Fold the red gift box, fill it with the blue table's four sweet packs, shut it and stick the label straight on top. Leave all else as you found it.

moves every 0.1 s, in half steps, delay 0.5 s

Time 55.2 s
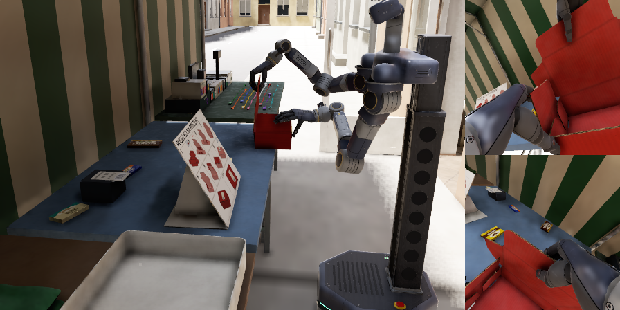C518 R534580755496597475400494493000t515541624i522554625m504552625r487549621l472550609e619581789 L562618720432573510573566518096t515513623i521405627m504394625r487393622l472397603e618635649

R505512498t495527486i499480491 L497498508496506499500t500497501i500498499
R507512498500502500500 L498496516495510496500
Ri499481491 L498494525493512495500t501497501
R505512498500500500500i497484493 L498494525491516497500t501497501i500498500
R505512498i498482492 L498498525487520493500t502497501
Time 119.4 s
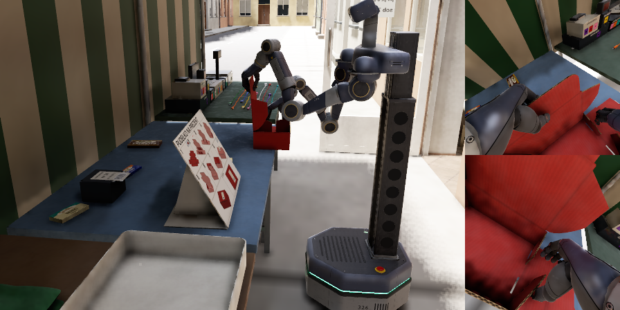C518 R556630788499599487401500512066t513506624i521587626m504588625r488588621l473586610e632636812 L527580758514596525595494470000t519459623i522447626m506449624r487452622l473452609e571596708

Rt502499500 Lt496472485
hold
hold
R500498489497502501500t501490500i501509500m500508500r500508500l499509497
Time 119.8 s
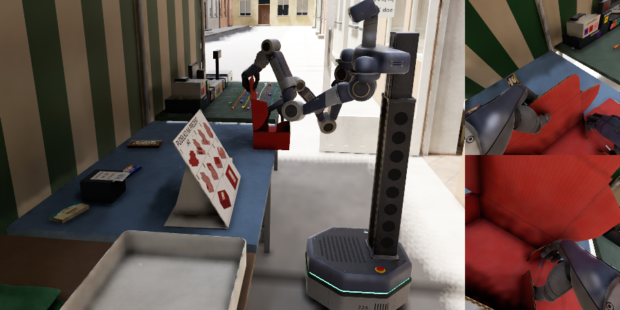C518 R555630779498599483401500512065t515507624i521587626m504588625r488588621l473586610e629636811 L527580758514596525595494470000t519459623i521447626m506449624r487452622l473452609e571596708

R499498478t501481499i501516500m500516500r500516500l499515494 L503514499
R499500474496500501500t501478496i501521496m500517500r500514500l500512495
R497500478t501481494i501515495l500508496 Lt495472486
R498500480i500510496r500505500l499505497
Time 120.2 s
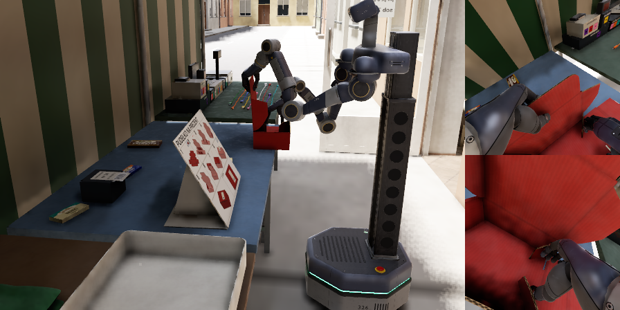C518 R555630778498598483401500512065t516507624i521587626m504588625r488588621l473586610e629636811 L527580758514596525595494470000t519459623i521447626m506449624r487452622l473452609e571596708

R500500483t503494497
Rt503499500r500502500
Rt503501501i500501499
Rt502503502i500499500
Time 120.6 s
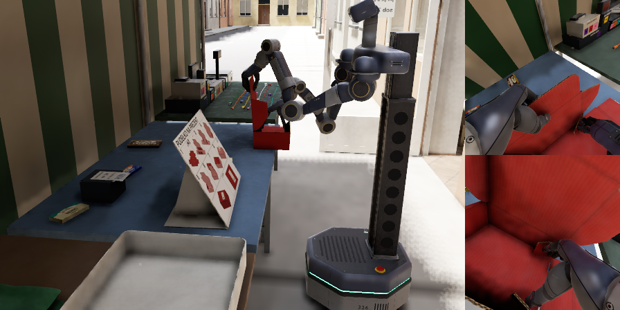C518 R554630773497598480401500513096t516485622i521605624m504606626r487604621l473601604e628636810 L527580758514596524595494470000t518459623i521447626m506449624r487452622l473452609e571596708

Rt502504502i500498501
Rt502504501i500498501 Lt494472485
Rt499504501i500497501
Rt497503500i500496501
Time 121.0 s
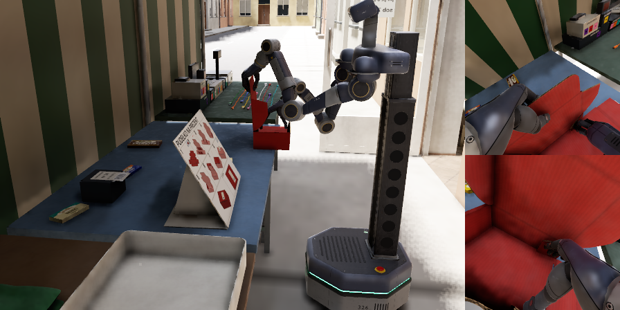C518 R554630771497598480401500513096t518483621i521612622m504606625r487607621l472601604e627636809 L527580758514596524595494470000t518459623i521447626m506449624r487452622l473452609e571596708

Rt497502500i500496501
Rt497502500i500498501
Ri500500501
R500496500
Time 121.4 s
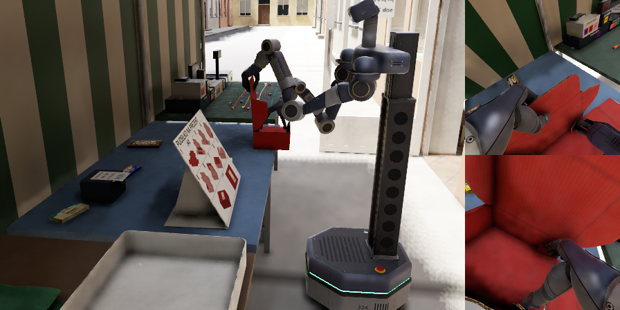C518 R554630771497598480401500513096t519489623i521608623m504606625r487607621l472601604e627636809 L527580758514596524595494470000t518459623i521447626m506449624r487452622l473452609e571596708

R502480505 L498516499499502497500
R505460515498502499500 L491514501499504497500
R509442529497502501500m500501499e463474534
R516434544495502502500
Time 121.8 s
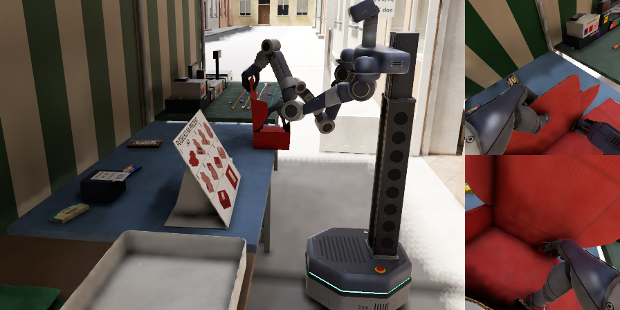C518 R554630771497598480401500513096t515492623i521606624m504606626r487607621l472602604e627636809 L527580758514596524595494470000t518459623i521447626m506449624r487452622l473452609e571596708

R534454565488500504500 Lt493472486m499510495
R549480583480496508500t500497500
R557500590477496511500t500496500 L504514499
R557512590477496511500 Lm501507497
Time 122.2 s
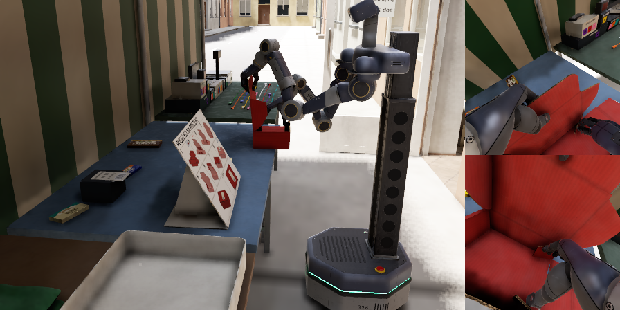C518 R555622774497598479401500514096t515493623i521604625m504606625r487607621l472602604e621632814 L526580758514596524595494469000t518459623i521446626m506449624r487452622l473452609e570596707

R556524588478494509500m500499501
R552534586478494509500
R552544582480494508500
R551554577482494509500
